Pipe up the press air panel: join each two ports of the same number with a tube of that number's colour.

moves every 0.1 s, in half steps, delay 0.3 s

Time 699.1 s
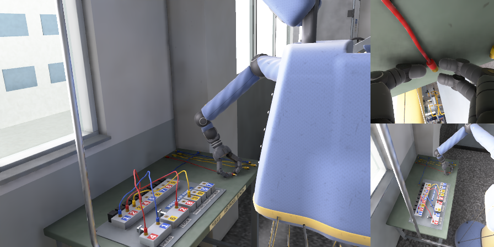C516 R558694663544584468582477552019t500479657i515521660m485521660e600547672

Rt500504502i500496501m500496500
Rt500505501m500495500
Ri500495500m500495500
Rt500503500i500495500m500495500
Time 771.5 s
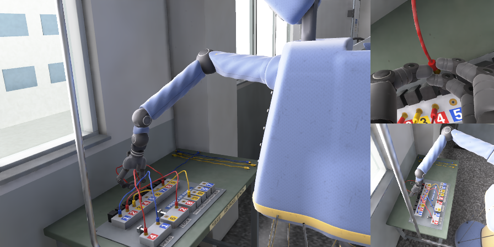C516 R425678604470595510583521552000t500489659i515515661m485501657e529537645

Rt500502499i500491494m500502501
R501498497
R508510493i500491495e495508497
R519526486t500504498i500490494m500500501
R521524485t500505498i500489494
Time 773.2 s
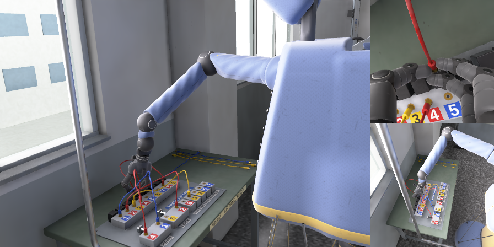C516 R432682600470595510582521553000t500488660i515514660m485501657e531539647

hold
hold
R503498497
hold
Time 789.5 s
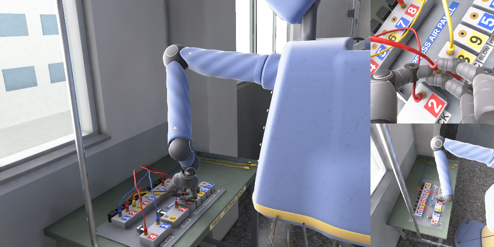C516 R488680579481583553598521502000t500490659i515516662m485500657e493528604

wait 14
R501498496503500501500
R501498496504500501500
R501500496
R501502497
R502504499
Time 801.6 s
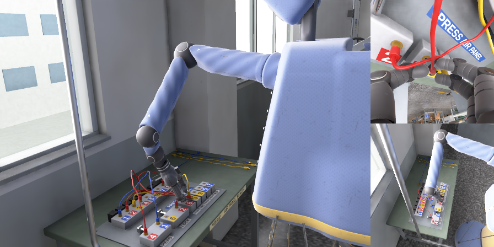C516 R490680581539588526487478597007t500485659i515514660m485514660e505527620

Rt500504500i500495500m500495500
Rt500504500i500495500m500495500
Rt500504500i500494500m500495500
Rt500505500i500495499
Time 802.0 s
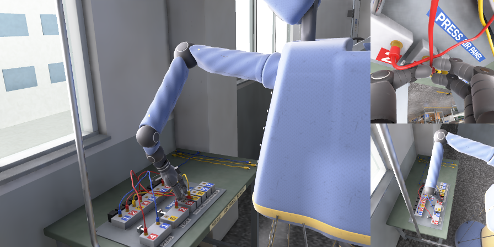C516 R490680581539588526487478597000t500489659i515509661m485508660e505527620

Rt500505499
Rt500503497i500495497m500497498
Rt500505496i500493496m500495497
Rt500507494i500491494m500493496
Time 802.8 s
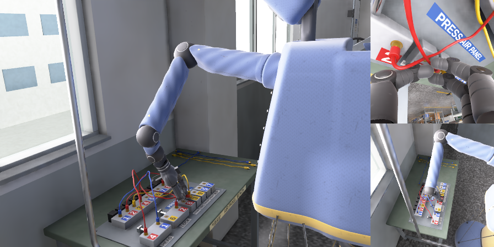C516 R490680581539588525487478597000t500491659i515506662m485503660e505527620

hold
hold
hold
hold
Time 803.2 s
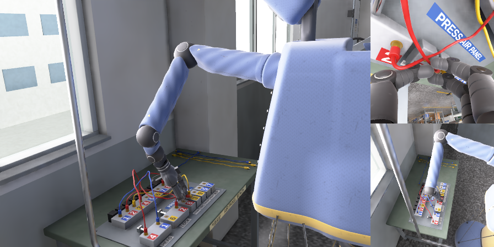C516 R490680581539588525487478597000t500491659i515506662m485502660e505527620

R503496497499506498500
R506496498501512497500
R506496498502514499500
R507496496501514497500
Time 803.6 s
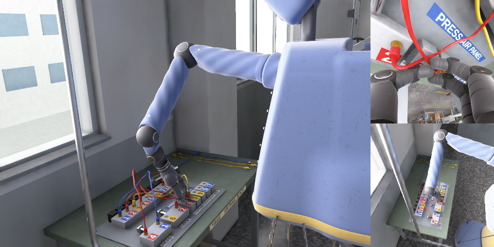C516 R491680581540588524488478597000t500491659i515506662m485502660e505527620

R507496496501514497500
R505496496501514497500
R505496496501514497500
R505496496501512497500
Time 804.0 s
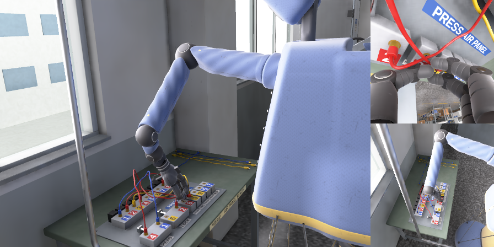C516 R492680581544587521499477597000t500492659i515506662m485502660e506528622

R508496498501512497500
R512498498501514497500
R513498500501514497500
R513496500501514497500
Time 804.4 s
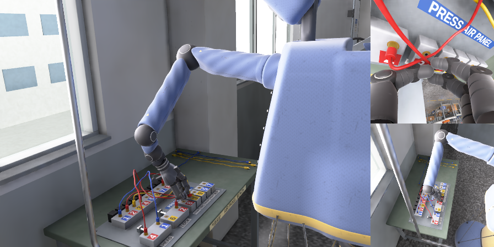C516 R493679581547586517508476597000t500492659i515506662m485502660e508530624

R513496500501512496500e507504508
R511498501501512496500
hold
R504498499500502500500
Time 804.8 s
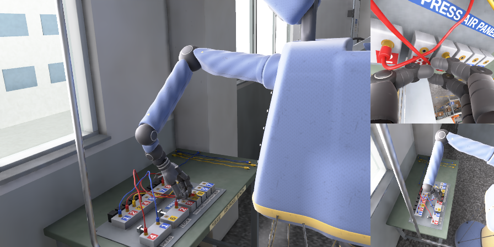C516 R496679581551585512518476595000t500492659i515506662m485502660e510531627

R501496497t500507496
hold
hold
R501498497
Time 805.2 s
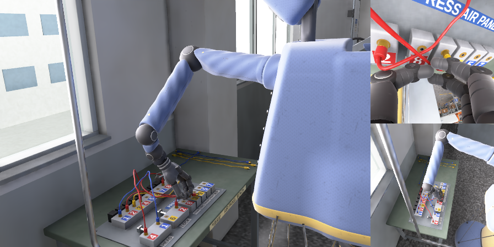C516 R497679581552585511521475595000t500492659i515506662m485502660e511531628

R501496497t500505496i500494496m500497498
R501490497t500498498i500502497m500506499
R501484497t500489500i500511498m500515500
R501480497t500487501i500514499m500517500
R511482501500498500500t500489501i500514501m500513501
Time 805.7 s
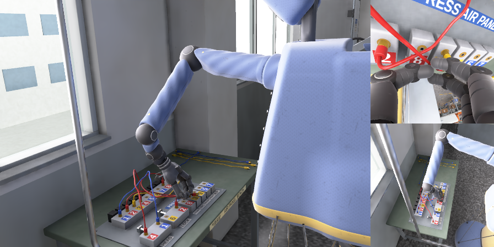C516 R497678581552585511521475595000t500491658i515506661m485503660e511531628

R525488507500494500500i500511501
R533494513500492500500
R535494512500492500500i500505500
R528494508502494499500
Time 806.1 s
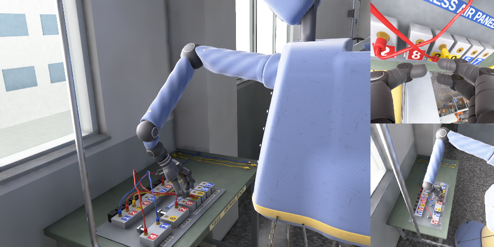C516 R499675582551585512519476595019t500478659i515521660m485520660e513528629

Ri500503501
R502498499
Ri500500502
hold
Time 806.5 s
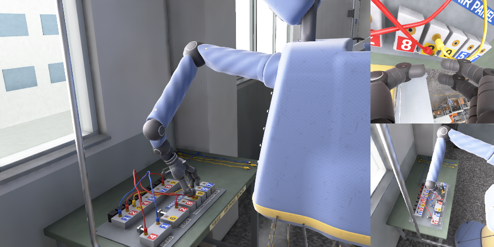C516 R505675585551585515514475596022t500477659i515524659m485520660e515527631

Ri500499502
Ri500499501
Ri500498500
hold
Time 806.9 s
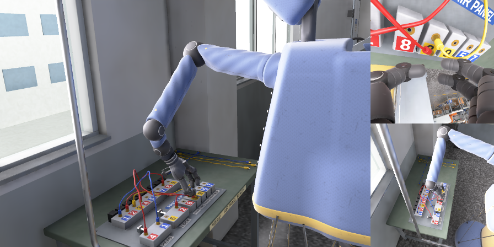C516 R504675585551585515514475596022t500477659i515523661m485520660e515527631

Ri500498500
R501502496
R501514496501506496500i500498500
R498526494500512492500i500498499
R496530495500512494500i500497499
R496530495501508496500
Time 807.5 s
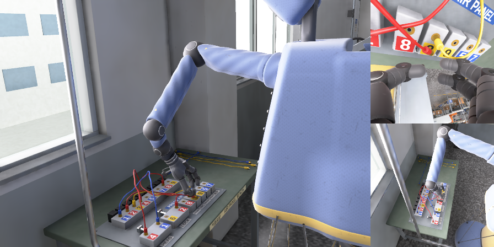C516 R505675585551585514515475596021t500477659i515522661m485520660e514528631

R499524496
R499518496
Ri500497500
hold
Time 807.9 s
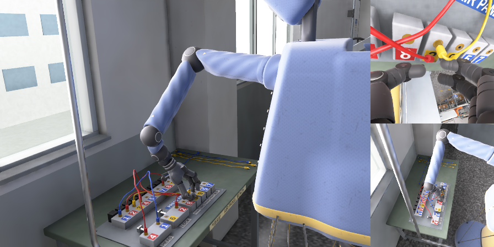C516 R504681584556582511521473594021t500477659i515521660m485520660e512535630

Ri500498499
Ri500498499
Rt500505500i500494499m500495500
Ri500495500
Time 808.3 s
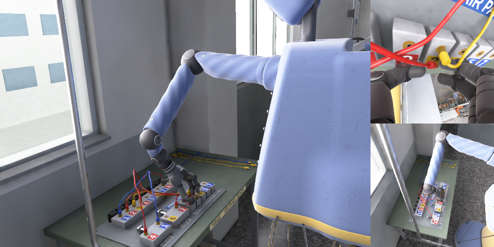C516 R504683584556582511521473594020t500477659i515520660m485520660e512535630

Rt500505500i500495500m500495500
R499498496t500504500i500501500m500495500
Rt500503500m500495500
Rt500503500i500501499m500495500
Rt500504500m500495500
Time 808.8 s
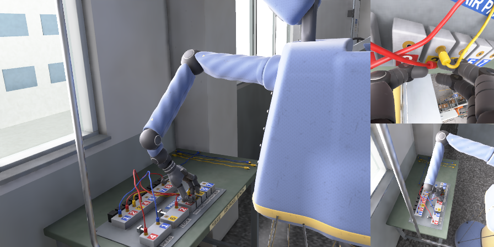C516 R504683584556582511521473594012t500483659i515518661m485516660e512535630

Rt500504500m500495500
Rt500504500m500495500
Rt500504500m500495500
Rt500500499m500499499
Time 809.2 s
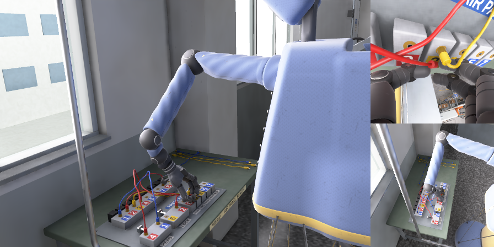C516 R504683584556582511521473594006t500487659i515520660m485510660e512536630

Rt500508494i500491496m500493496
Rt500516488i500483492m500487491
Rt500521485i500479489m500483489
Rt500517487i500481490m500487491
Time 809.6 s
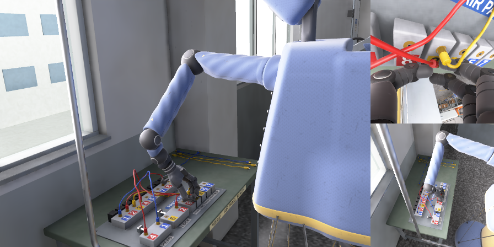C516 R504683584556582511521473594001t500490659i515520660m485505660e512535630

Rt500513491i500483492m500489493
Rt500510493i500491496m500488494
Rt500508496i500493498m500489496
Rt500507497i500495499m500491497
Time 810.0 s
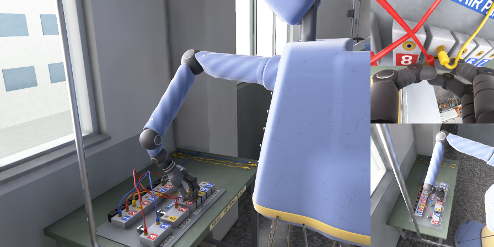C516 R504683585556582511522473594000t500497654i515511656m485503657e512535630

Rt500505497i500496499m500492497
R499502496t500499499i500499499m500498498
Rt500488502i500505501m500510501
Rt500482504i500509502m500516502
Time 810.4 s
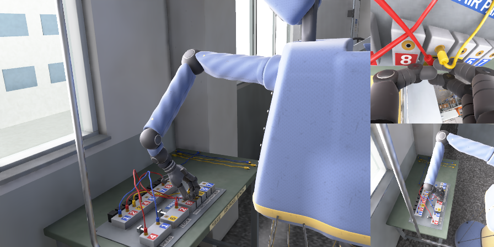C516 R504683584556582510522473594000t500497656i515511658m485503659e512535630

Rt500483504i500508502m500516502
Rt500486504i500506501m500510501
Ri500504500
Rt500499500i500503500
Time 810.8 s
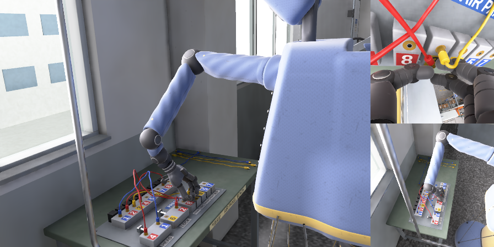C516 R504683584556582511521473594007t500486656i515518660m485514660e512535630

hold
Rt500502500
Ri500500501
Rt500501500i500499501
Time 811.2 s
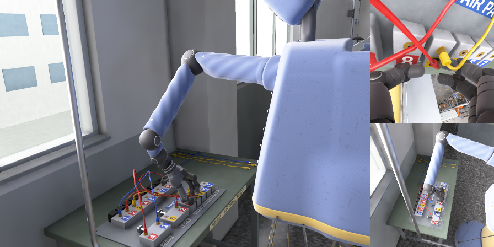C516 R504683584556582511521473594022t500477659i515523660m485521660e512536630

hold
R501498497499500498500i500498500
R501500497502500493500
R501502497503500489500i500498499e473510473
R499504498502500487500
R500504500502500487500i500498499
R502504499
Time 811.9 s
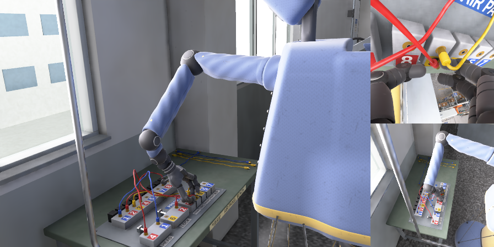C516 R504684584559580511520472594021t500478659i515522661m485521660e509536627

hold
Ri500498499
hold
hold
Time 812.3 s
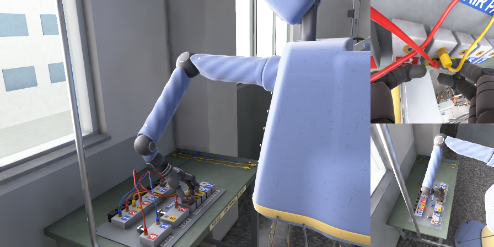C516 R504683584564576511518471594020t500478658i515521660m485521660e506538624

R504500499
R504496499
R506496498
R508498498
R506502498i500499500
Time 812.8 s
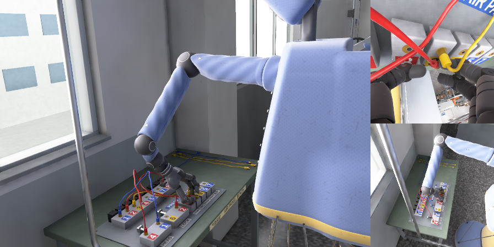C516 R504683584564576511519471594020t500478659i515520660m485521660e506538624

R501504497
R501504497
hold
R502504499
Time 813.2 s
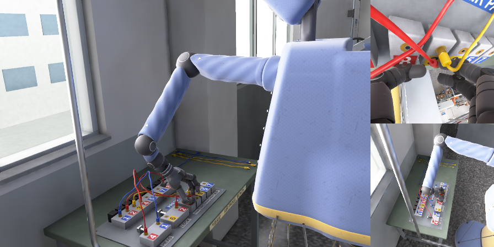C516 R505683584564576512518470594019t500479658i515520660m485521660e506538624

Rt500498501
Rt500504501i500495500m500495500
hold
Rt500505500i500495500m500495500
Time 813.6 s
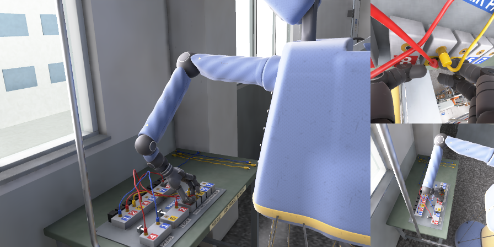C516 R505684584564576511518471594019t500479658i515520660m485521660e507538624

Rt500504500i500495500m500495500
Rt500504500i500495500m500495500
Ri500494500m500495500
Rt500504500i500494499m500495500
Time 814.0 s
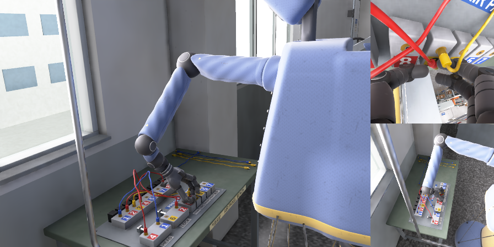C516 R504684584564576511518471594010t500484659i515516661m485515660e507538624

Rt500499500i500499499m500495500
Rm500495500
Rm500495500
Rt500501500m500500499
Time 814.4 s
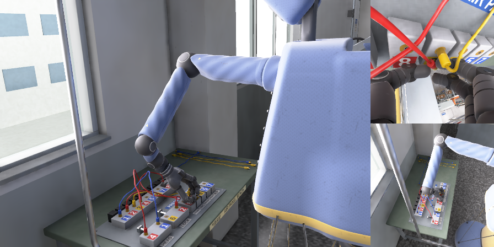C516 R505684585564576512519470594003t500486659i515515661m485509660e506538624

Rt500509495i500491496m500494496
Rt500517490i500485492m500488492
Rt500521485i500480488m500484489
Rt500520486i500479489m500487492
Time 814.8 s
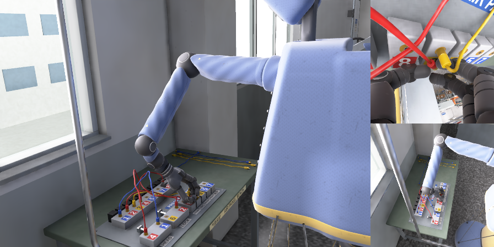C516 R505684585564576512519470594001t500487658i515515660m485505659e506538624

hold
Ri500478489m500489493
Rt500519486
hold
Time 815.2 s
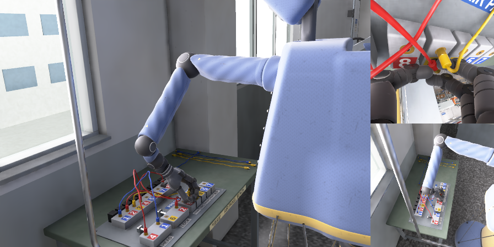C516 R505684585564576512518470593000t500490657i515515660m485499656e506538624

R503496497t500518487i500479489m500490493
R512482498499500504500t500516489i500481491m500492495
R519466500497500511500t500514491i500483492m500493496
R518448498497506518500t500511493i500485494m500495498
R511432496496514522500t500508495i500488495m500498499
R500418494497524524500t500507496i500489496m500499499
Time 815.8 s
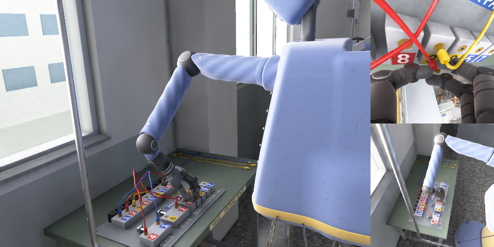C516 R507681585561578511520471594000t500490658i515515660m485499657e511534628

R489408493498530528500t500508495i500489495m500498498e602436567
R476404497499532530500t500509494i500488494e604436560
R463406503501530529500t500510493m500496497e600444551
R450410514501526531500i500487494e589452537
